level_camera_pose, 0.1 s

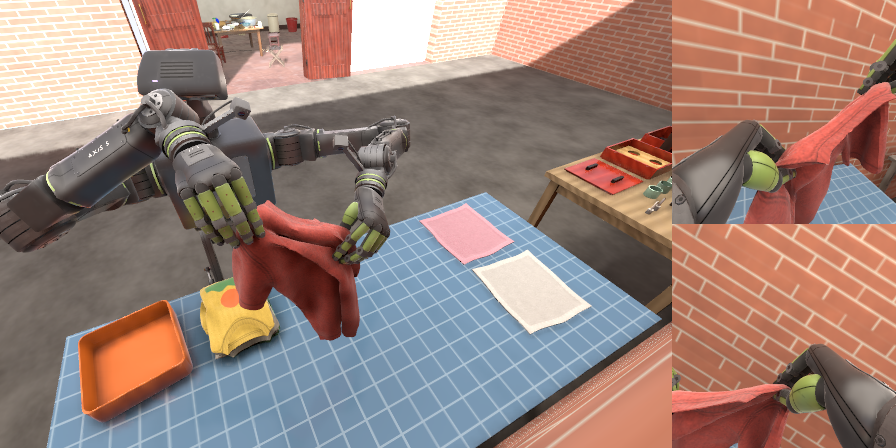R -115 293 304, 42 81 -41, 42 -57 -70, 0, tips 15 39 125, 22 50 126, 5 47 126, -13 47 122, -27 49 109. L 6 418 375, -58 61 -53, -45 30 84, 1, tips 16 -35 125, 21 -52 126, 3 -51 126, -12 -48 122, -28 -49 109. Base. Camera 1607, 0 68 74, 100 0 0
R471573326542581459542443430000t500500500i500500500m500500500r500500500l500500500 L502605344442561447455530584001t500500500i500500500m500500500r500500500l500500500 B500500500

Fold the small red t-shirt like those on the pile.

R476573329541581458543443430000t503533484i496481491m500491495l500501500 L501608346433553448452522585000t503465483i498522491m502510495r500501499
